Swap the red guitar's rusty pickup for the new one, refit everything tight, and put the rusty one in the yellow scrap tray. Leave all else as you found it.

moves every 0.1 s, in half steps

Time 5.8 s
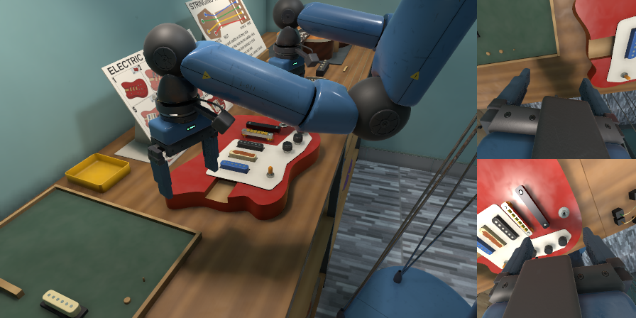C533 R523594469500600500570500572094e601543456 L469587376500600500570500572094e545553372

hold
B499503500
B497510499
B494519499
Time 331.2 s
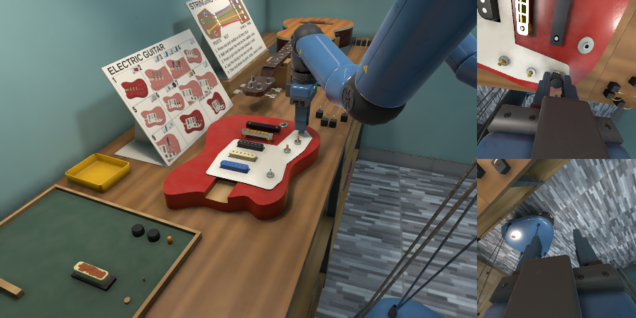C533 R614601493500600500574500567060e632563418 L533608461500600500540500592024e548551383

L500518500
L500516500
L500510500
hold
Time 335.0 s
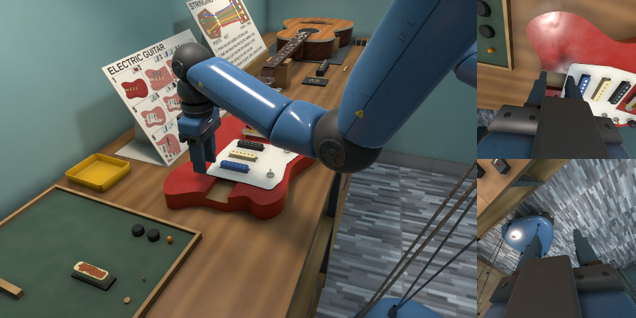C533 R614601493500600500574500567060e632563418 L469603408500600500540500592036e531558359

L407500426
L406502424
L409508425
L411518426
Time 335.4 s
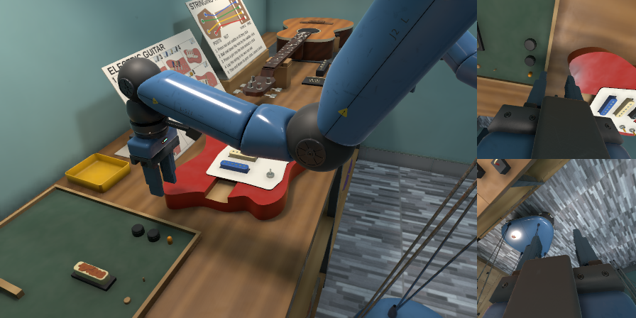C533 R614601493500600500574500567060e632563418 L449604391500600500540500592036e521555356

L420536436
L434550449
L459550469
L484540487
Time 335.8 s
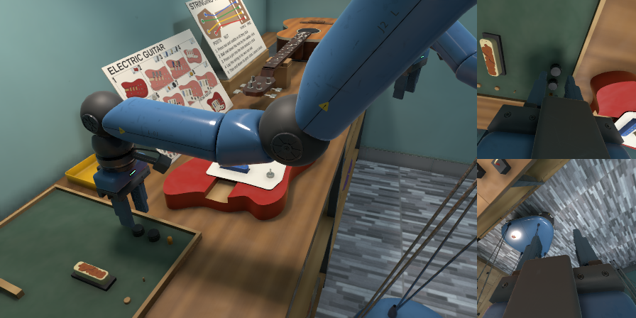C533 R614601493500600500574500567060e632563418 L437613381501600500540500592036e512550354

L497522497
L501506502
hold
hold
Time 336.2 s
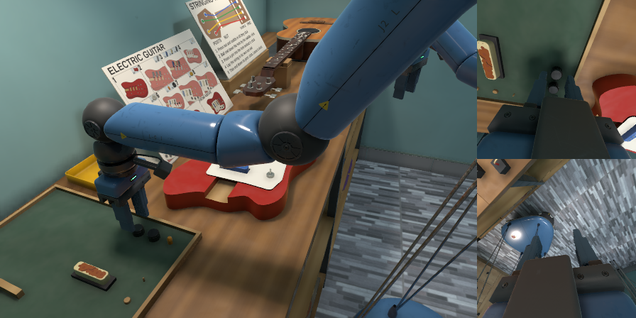C533 R614601493500600500574500567060e632563418 L437616381500600500540500592036e511550354

L500518500
L500534500
L500532500
L500524500
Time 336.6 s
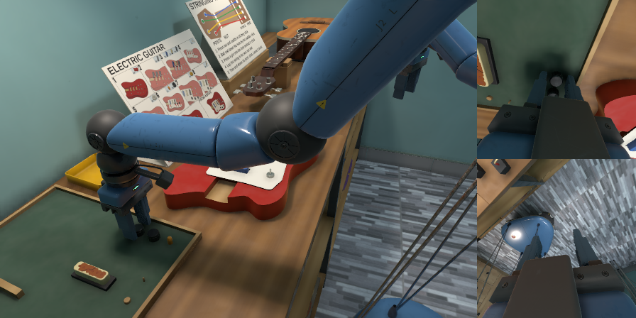C533 R614601493500600500574500567060e632563418 L437622381500600500540500592036e511550355

L500512500
hold
hold
L500500500500500500464
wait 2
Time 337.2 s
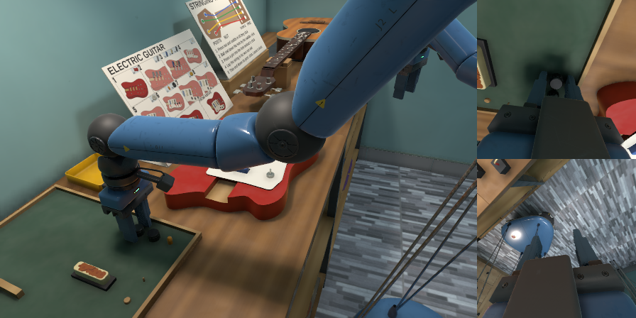C533 R614601493500600500574500567060e632563418 L437623381500600500540500592036e510550355

hold
hold
hold
hold
hold
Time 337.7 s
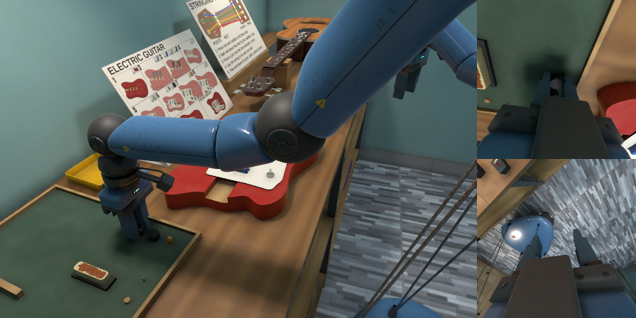C533 R614601493500600500574500567060e632563418 L436623381500600500540500592024e510550355

L500488500
L503472501
L506448504
L513426510
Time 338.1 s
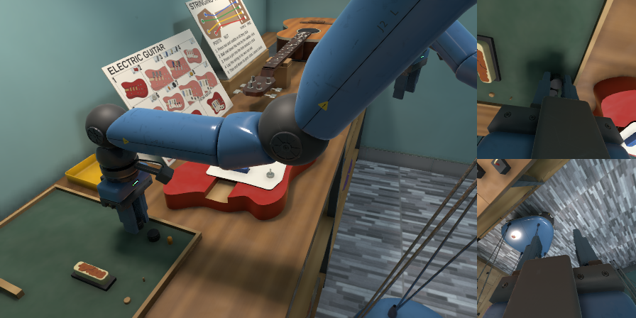C533 R614601493500600500574500567060e632563418 L437617382500600500540500592024e512551354

L537414526
L561414544
L585434560
L598460570
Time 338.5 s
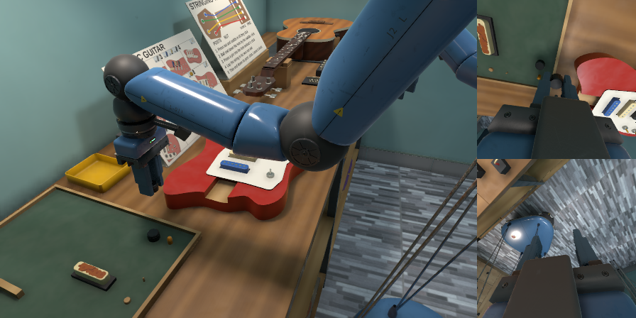C533 R614601493500600500574500567060e632563418 L449599391499600500540500592024e520554356

L605482576
L605494578
L605500578
L605502578
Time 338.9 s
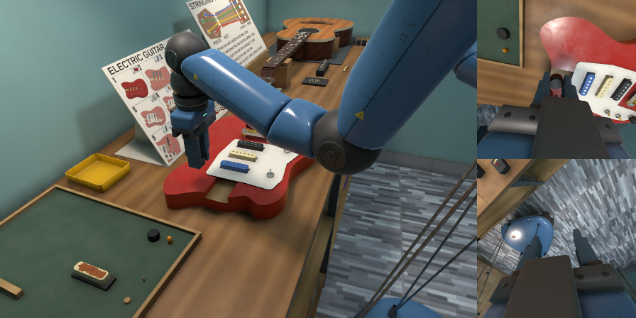C533 R614601493500600500574500567060e632563418 L472597408499600500540501592024e532558358

L607502577
L607500577
L607500577
L606500580
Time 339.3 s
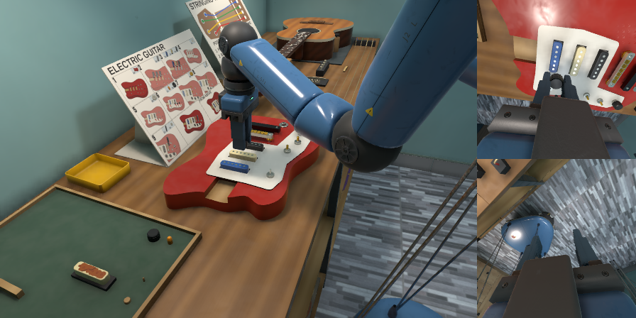C533 R614601493500600500574500567060e632563418 L495597424499600499540501592024e540559361

L606500580
L605502578
L602502575
L595504569
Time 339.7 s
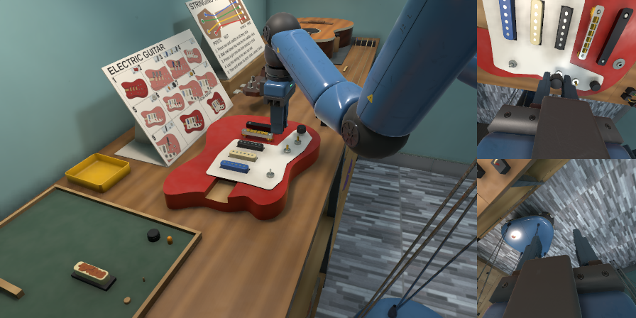C533 R614601493500600500574500567060e632563418 L518597441499600499540501592024e545558369

L571512553
L543516532
L521512513
L506504504
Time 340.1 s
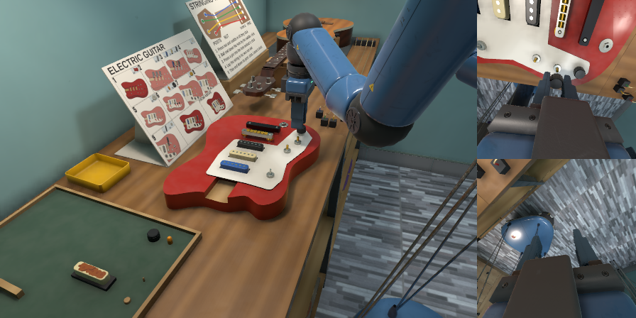C533 R614601493500600500574500567060e632563418 L529600449500600499540501592024e548556373

hold
hold
L501516502
L501534502
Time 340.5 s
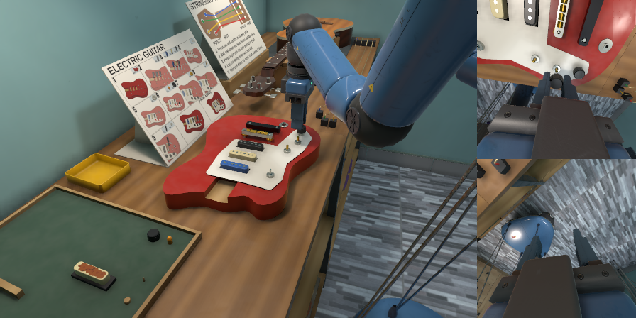C533 R614601493500600500574500567060e632563418 L529600449500600500540500592024e548556373

L502536499
L499528498
L499522498
L500520500
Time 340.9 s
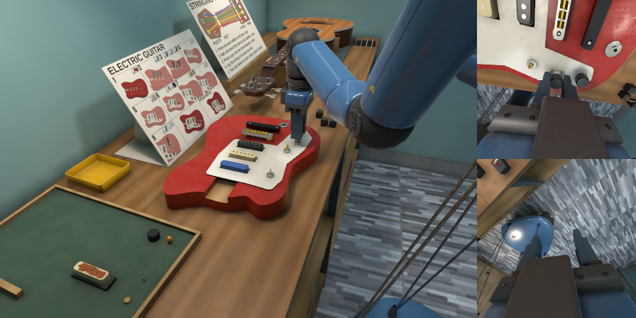C533 R614601493500600500574500567060e632563418 L529607449500600500540500592024e548557372

L500518500
L500516500
L500510500
hold
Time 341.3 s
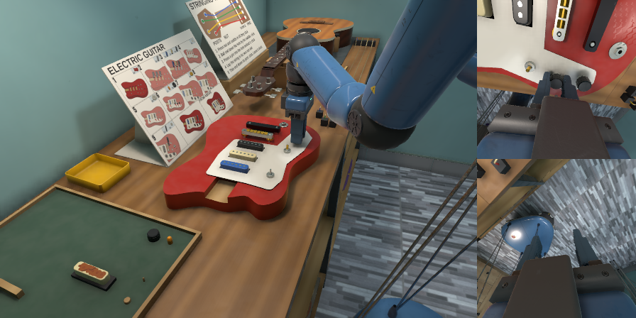C533 R614600493500600500574500567060e632563418 L529611449500600500540500592024e548557372

hold
L500500500
L500498500
L500496500
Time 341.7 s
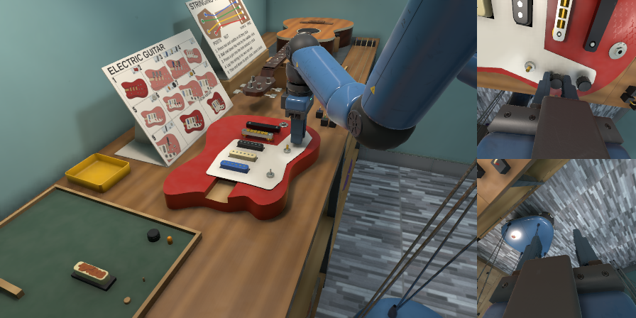C533 R614601493500600500574500567060e632563418 L529611449500600500540500592024e548557372

hold
hold
L500496500500500500515
L500496500500500500512
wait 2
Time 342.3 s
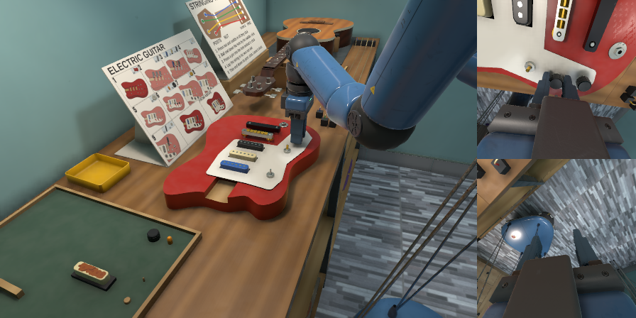C533 R614601493500600500574500567060e632563418 L529610450500600500539500592033e548557372

hold
hold
hold
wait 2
L500488500
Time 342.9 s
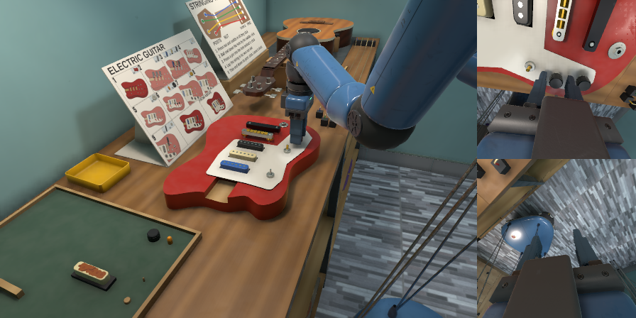C533 R614601493500600500574500567060e632563418 L529610449500600500540500592036e548557372

L500476500
L500466500
L496464495
L473478476
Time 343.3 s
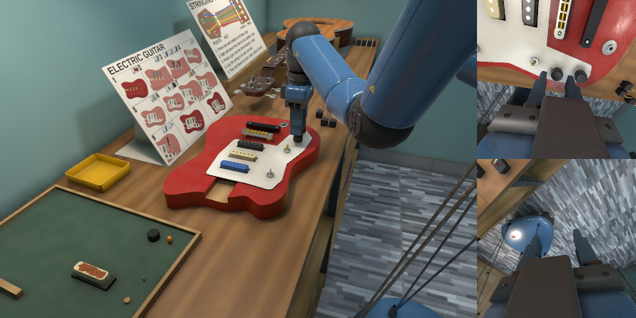C533 R614601493500600500574500567060e632563418 L528603449500600500540500592036e548557372

L446494453
L426500435
L413498425
L412500422
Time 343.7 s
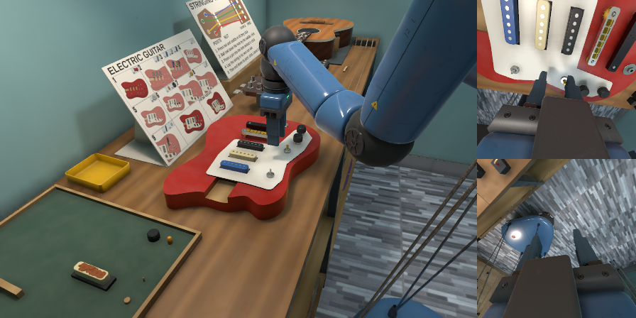C533 R614601493500600500574500567060e632563418 L511603434500600500539500592036e545559364

L412500423
L412500423
L411500424
L411500424
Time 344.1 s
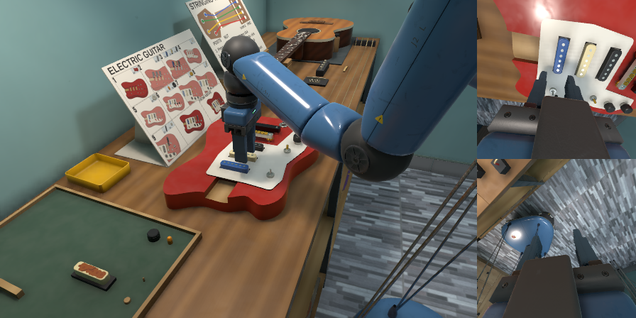C533 R614601493499600500574500567060e632563418 L494603419500600500540500592036e541560357

L410498422
L410498422
L411500424
L411500424
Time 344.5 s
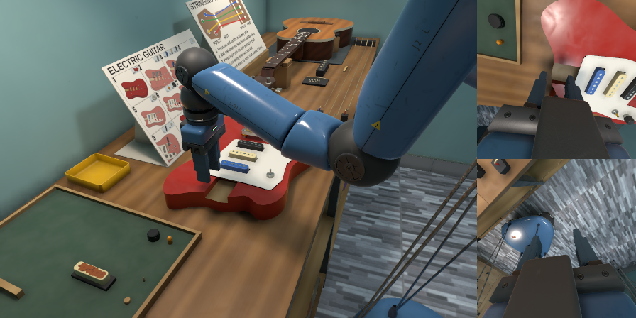C533 R614601493500600500574500567060e632563418 L474603402501600500540499592036e536560354

L411502424
L411510424
L411518426
L423536434
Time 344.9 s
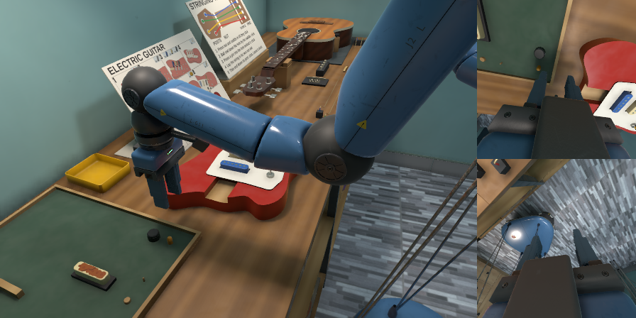C533 R614601493500600500574500567060e632563418 L455605385501600500540500592036e526557352

L437552446
L461550468
L484538487
L497522497
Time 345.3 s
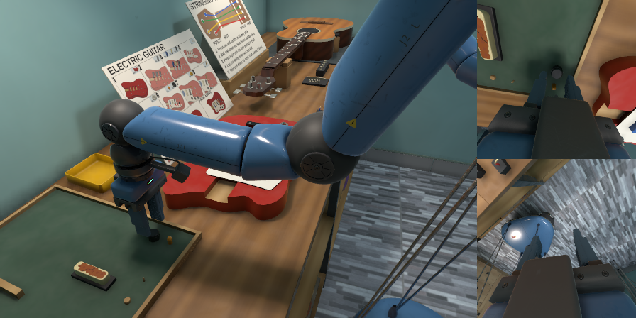C533 R614601493500600500574500567060e632563418 L446615377501600500540500592036e521556351

hold
hold
hold
L499518503
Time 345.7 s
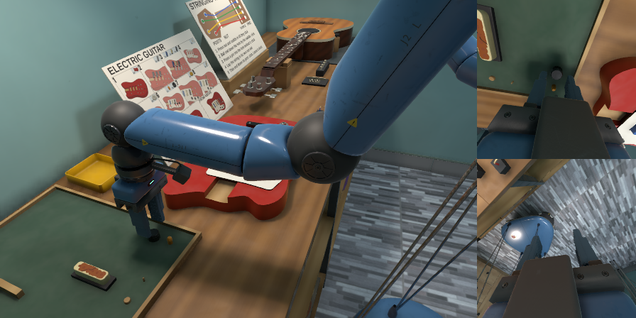C533 R614601493500600500574500567060e632563418 L446616377500600500540500592036e521556351

L499536503
L500534500
L500522500
L500512500
